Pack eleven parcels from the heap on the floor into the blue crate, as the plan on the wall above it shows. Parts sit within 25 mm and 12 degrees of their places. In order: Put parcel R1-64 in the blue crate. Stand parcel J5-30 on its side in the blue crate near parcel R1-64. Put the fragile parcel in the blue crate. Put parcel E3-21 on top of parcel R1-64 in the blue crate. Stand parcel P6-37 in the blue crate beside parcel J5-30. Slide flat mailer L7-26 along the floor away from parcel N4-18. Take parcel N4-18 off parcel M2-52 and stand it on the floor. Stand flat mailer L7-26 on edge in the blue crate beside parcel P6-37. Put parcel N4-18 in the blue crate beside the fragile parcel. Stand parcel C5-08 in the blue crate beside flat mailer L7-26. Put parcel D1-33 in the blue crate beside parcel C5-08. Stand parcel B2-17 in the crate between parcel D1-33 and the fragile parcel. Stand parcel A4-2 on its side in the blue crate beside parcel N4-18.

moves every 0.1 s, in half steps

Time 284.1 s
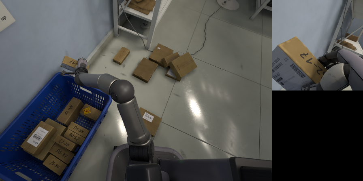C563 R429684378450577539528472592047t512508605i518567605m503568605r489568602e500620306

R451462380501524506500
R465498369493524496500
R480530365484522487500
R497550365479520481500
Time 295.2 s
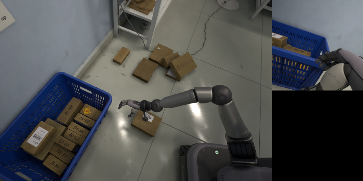C563 R505702314449581471427476564061t512502605i518576605m503576605r490577602e609634313

hold
hold
hold
hold
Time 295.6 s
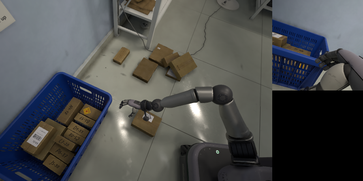C563 R505702314449581471426476564061t512502605i518576605m503576605r490577602e609634313

R497508497504492499500t500496500i500504500m500504500r500504500
R494522493506484499500t500488498i500511499m500513500r500510500
R495540489511472495500t500481495i500520495m500519497r500520496
R499554490515464494500t500479492i500522490m500523491r500522492
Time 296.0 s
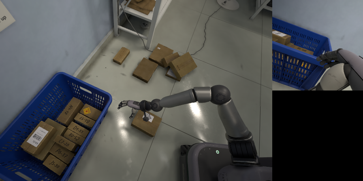C563 R504705313452582470422475557081t512492603i518588604m503588605r490587601e608637314

R508564492519458495500t499478487i499519488m500520488r500524486
R515566492519456495500t498485489i499512491
R521566495521454495500t501491492i500509492m500509493r500508494
R528564495521454495500i500505496r500503498
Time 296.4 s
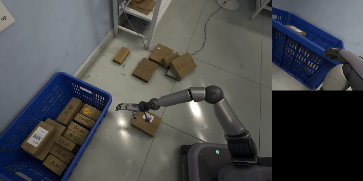C563 R506716311463587468410474534081t512471592i517607592m503608593r490610588e609648319

R532562498522454497500t501497497
R537560501522454497500
R542556504520454497500
R545552505520452497500
